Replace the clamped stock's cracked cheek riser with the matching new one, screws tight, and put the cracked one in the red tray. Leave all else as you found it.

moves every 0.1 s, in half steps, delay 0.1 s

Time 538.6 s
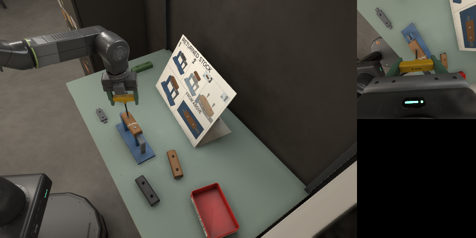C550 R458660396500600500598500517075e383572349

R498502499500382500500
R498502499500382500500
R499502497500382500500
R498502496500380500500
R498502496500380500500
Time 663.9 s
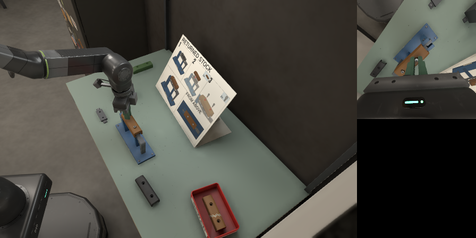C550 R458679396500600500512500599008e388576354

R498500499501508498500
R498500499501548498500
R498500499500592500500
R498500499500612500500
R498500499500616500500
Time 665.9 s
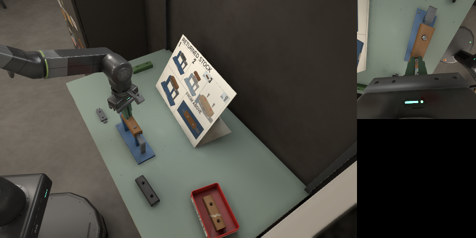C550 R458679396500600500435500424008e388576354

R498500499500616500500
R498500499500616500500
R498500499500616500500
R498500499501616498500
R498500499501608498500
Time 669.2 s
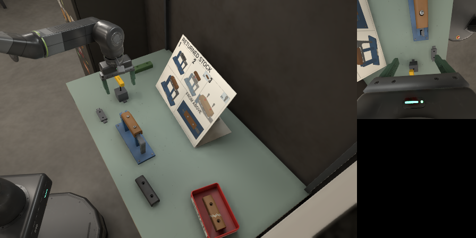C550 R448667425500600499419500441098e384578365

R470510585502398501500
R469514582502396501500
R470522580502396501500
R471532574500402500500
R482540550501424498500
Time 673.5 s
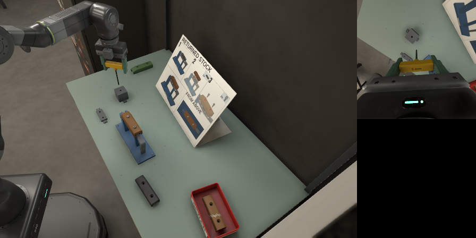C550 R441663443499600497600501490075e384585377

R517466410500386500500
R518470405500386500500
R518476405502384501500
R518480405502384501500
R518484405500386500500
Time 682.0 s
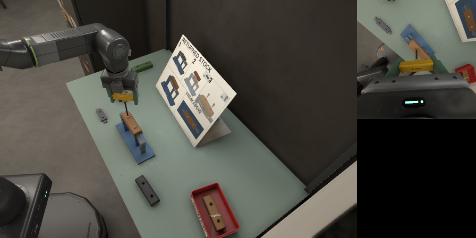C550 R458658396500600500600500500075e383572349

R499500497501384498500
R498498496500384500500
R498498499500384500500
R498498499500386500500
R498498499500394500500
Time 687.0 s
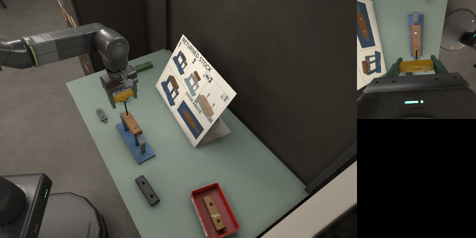C550 R457658396500600500426500433075e383572349

R499498497500384500500
R498498496500384500500
R497500498500384500500
R498500499500384500500
R499500497500384500500
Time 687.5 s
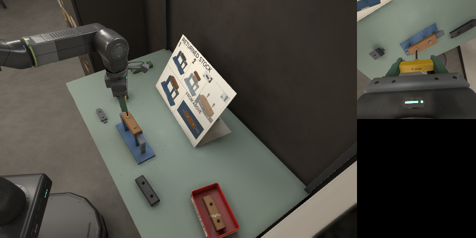C550 R457659396500600500526500403075e382572349

R499498497500384500500
R499498497500384500500
R499498497500384500500
R499500497500386500500
R498500499500386500500
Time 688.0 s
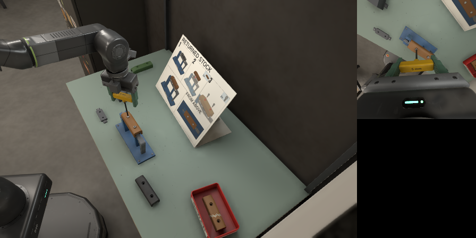C550 R458659395500600500598500478075e383572349

R498498499500384500500
R499498497500384500500
R498498496500384500500
R497500498500384500500
R498498499500384500500
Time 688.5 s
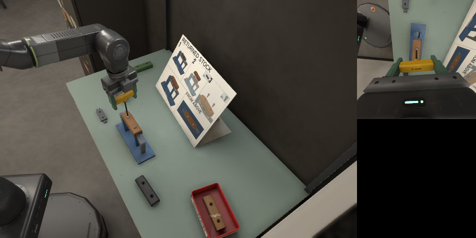C550 R458659395500600500565500576075e383572349

R499498497500392500500
R499498497500432500500
hold
R498498499502496501500
hold
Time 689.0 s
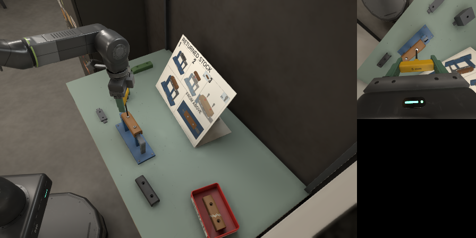C550 R458659396500600500507500600075e383572349

hold
R499500497
R499504497
R499508497
R498510499501508498500
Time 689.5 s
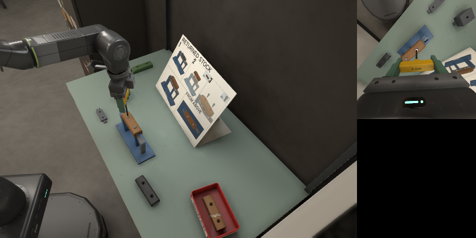C550 R458660396499600500507500600075e383572349

R498506499499548497500
R498502499500592500500
R499502497500614500500
R499502497500618500500
R499502497500618500500
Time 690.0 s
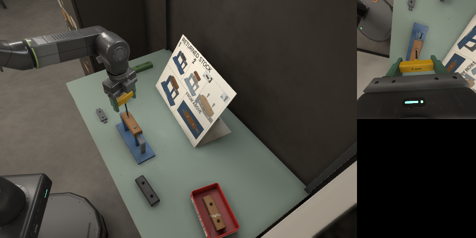C550 R458661396500600500568500573075e383572349

R499502497500618500500
R498502499500618500500
R498502499500618500500
R498502499500618500500
R498502499500618500500
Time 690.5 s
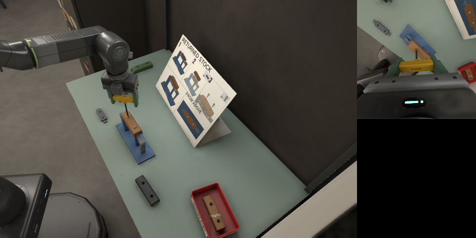C550 R458661396500600500596500472075e383572349

R498502499500618500500
R498502499500620500500
R498502499500620500500
R499502497500618500500
R499502497501618498500
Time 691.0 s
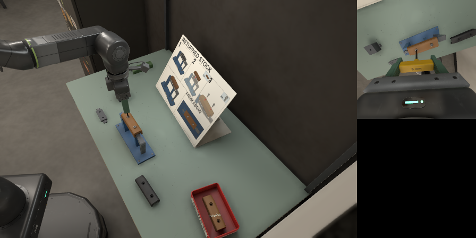C550 R458661396500600500518500402075e383572349

R499502497501618498500
R499502497500618500500
R499502497500618500500
R498502499500618500500
R498502499500618500500
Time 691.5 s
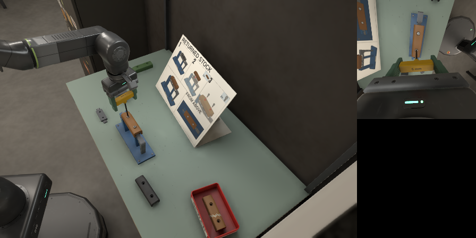C550 R458661396500600500421500439075e383572349

R499502497500620500500
R499502497500620500500
R499502497500618500500
R499502497500610500500
R499502497500570500500
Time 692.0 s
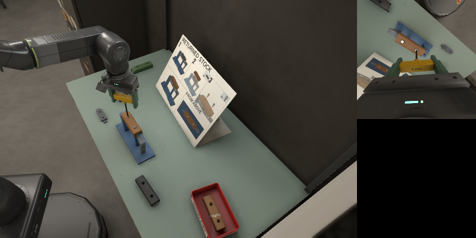C550 R458661396500600500409500542075e383572349

hold
hold
hold
R498492499498496499500
R498482499498482499500
R498482499500444500500
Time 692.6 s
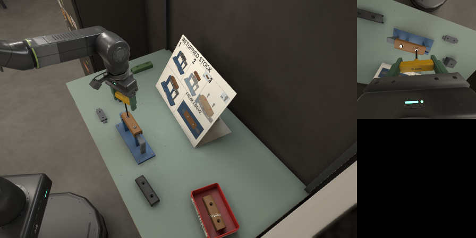C550 R458660396500600500419500559075e383572349

R498492496502406501500
R498498496500388500500
R498498499500384500500
R498498499500384500500
R499500497500386500500
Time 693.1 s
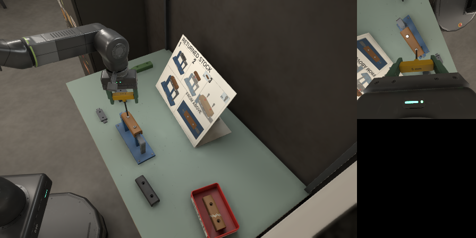C550 R458658396500600500402500480075e383572349

R498500496500386500500
R497500498500384500500
R497498498500384500500
R499498497500384500500
R499498497500384500500
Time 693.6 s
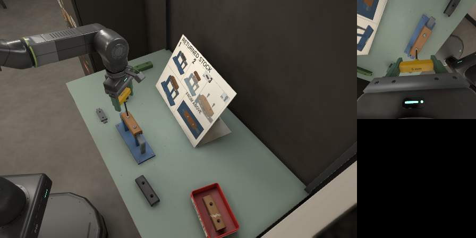C550 R457659396500600500471500404075e382572349

R499500497500384500500
R498500499500384500500
R498498499500384500500
R499498497500384500500
R498498496500384500500
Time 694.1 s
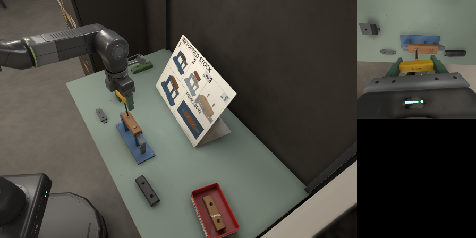C550 R458659396500600500572500431075e383572349

R498500496500384500500
R499500497500384500500
R499500497500384500500
R498498499500384500500
R498498499500384500500
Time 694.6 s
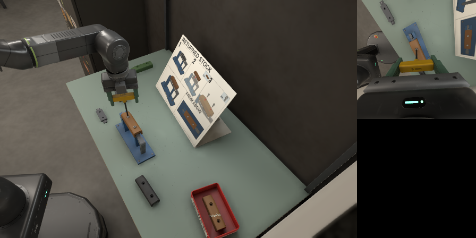C550 R458659395500600500595500532075e383572349

R498498499501384498500
R499500497501384498500
R499498497500392500500
R498498499500434500500
R498498499500476500500
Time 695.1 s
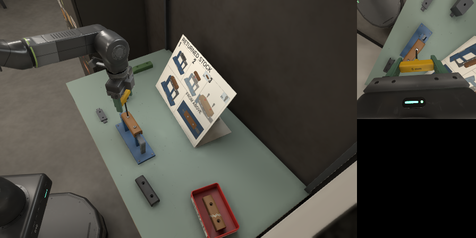C550 R458659395500600500517500598075e383572349

hold
hold
R499506497
R499512497500508500500
R498510499500550500500
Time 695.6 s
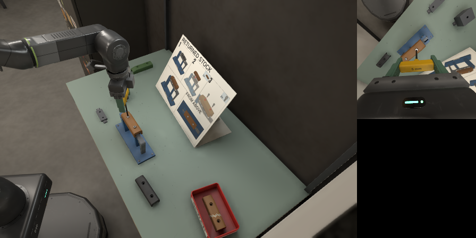C550 R458660396500600500507500600075e383572349

R498502499500592500500
R497502498500612500500
R498502499500618500500
R498502499500620500500
R498502499500618500500
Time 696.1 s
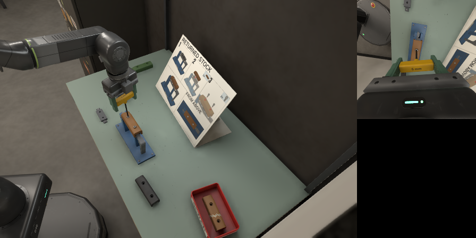C550 R458661396500600500576500565075e383572349

R497502498501618498500
R497502498501618498500
R498502499502618501500
R499502497502618501500
R498502499500620500500
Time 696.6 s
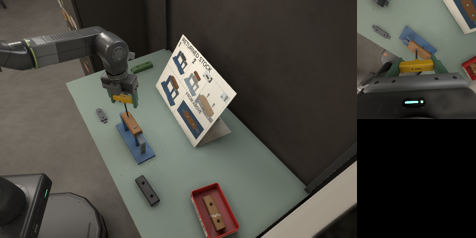C550 R457661396501600500593500462075e383572349

R498502499500620500500
R498502499500618500500
R498502499502618501500
R498502499502618501500
R498502499500618500500
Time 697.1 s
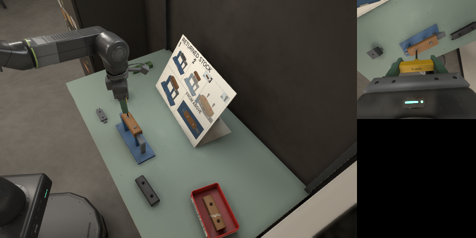C550 R457661396500600500508500400075e383572349

R498502499500618500500
R499502497500618500500
R499502497500620500500
R499502497500620500500
R499502497500618500500
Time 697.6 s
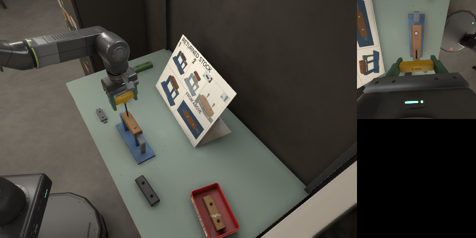C550 R458661396500600500415500448075e383572349

R499502497500618500500
R498502499500620500500
R498502499498614499500
R498502499500572500500
R498502499500530500500
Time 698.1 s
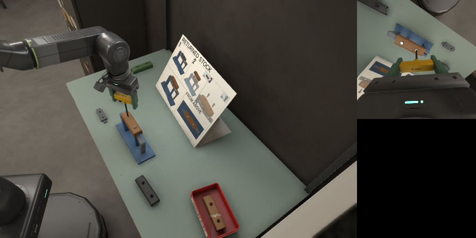C550 R458661396500600500413500550075e383572349

hold
hold
R498500499499486502500
R498498499497472501500
R498490499500478500500
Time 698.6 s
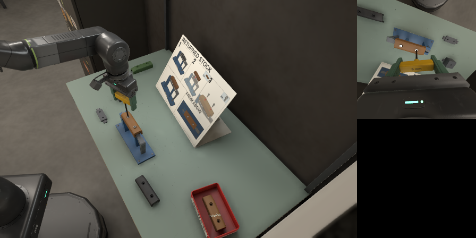C550 R458661396500600500417500555075e383572349

R498482496500484500500
R499482495500452500500
R500488496500412500500
R501492494502392501500
R503494490502388501500
